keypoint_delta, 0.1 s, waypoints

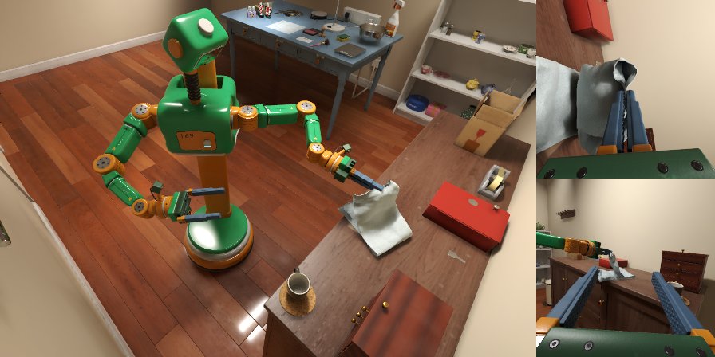R -114 614 481, 98 -20 -2, -2 0 -100, 80. L 370 612 553, 82 11 -56, 4 -99 -14, 3. Camera 1554, 3 72 69, 100 -5 0

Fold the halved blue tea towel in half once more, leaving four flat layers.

R499499501502503498500503498 L497509506500504500500495499
